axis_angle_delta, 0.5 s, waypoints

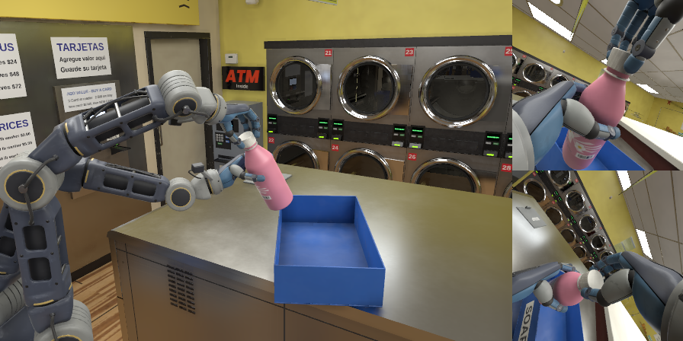R 574 -381 307, 43 -21 -88, 89 -6 45, 28, tips 13 19 104, 23 59 106, 4 60 105, -10 53 102. L 614 -407 229, 22 -97 -1, -88 -20 -43, 62, tips 13 -2 104, 17 -76 105, 3 -77 105, -11 -77 102. Camera -195 -891 515, 81 51 -30, 53 -85 -2

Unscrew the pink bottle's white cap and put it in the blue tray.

right position: -0.3 0.1 0.4; rotation: -0.44 0.20 0.88 43.7; gripper: 1.3; thumb: 0.7 3.9 -1.9; index: -0.6 -2.6 -1.0; middle: 0.0 -1.5 -0.5; ring: 0.0 0.0 0.0
left position: 0.0 0.0 -0.1; rotation: 0.68 0.69 -0.24 0.8; gripper: 4.6; thumb: 0.2 -4.3 -0.9; index: -0.1 2.5 -0.3; middle: 0.0 1.3 -0.2; ring: 0.0 0.7 0.0
